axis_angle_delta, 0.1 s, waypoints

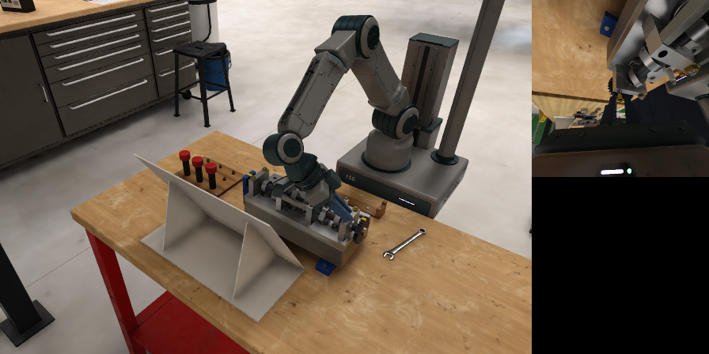R 531 101 180, -37 57 -73, -83 -55 -2, 14. Base. Camera 1190 402 783, -63 -52 -58, -64 77 0

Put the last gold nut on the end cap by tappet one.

position: 0.0 0.0 -0.7; rotation: -0.54 -0.78 -0.30 0.1; gripper: 0.0
base: 0.0 0.0 0.0
